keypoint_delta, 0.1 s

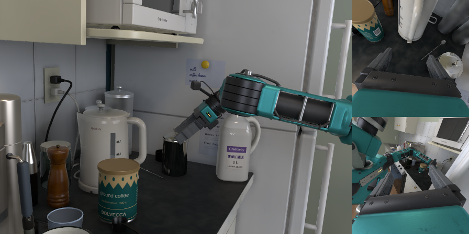R 646 2 1127, -80 7 -60, -58 -36 73, 94. L 28 266 1071, -72 69 1, 2 0 100, 94. Camera 443, 1 20 98, 100 -6 0

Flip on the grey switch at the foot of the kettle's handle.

done
